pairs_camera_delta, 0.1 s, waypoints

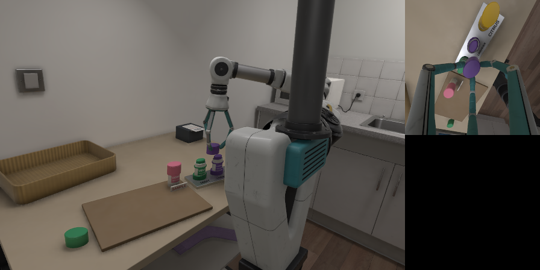R 43 42 970, -7 95 31, 55 30 -78, 39, tips 0 -26 198, 22 13 199, -22 13 199. Camera 497, 6 -95 -32

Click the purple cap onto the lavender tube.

position x=+21 y=-5 z=+32 rotation rx=+0.5 ry=-1.3 rz=-0.4 grip=-15 thumb thumb_x=+0 thumb_y=+18 thumb_z=-5 index index_x=-21 index_y=-15 index_z=-8 middle middle_x=+21 middle_y=-15 middle_z=-8
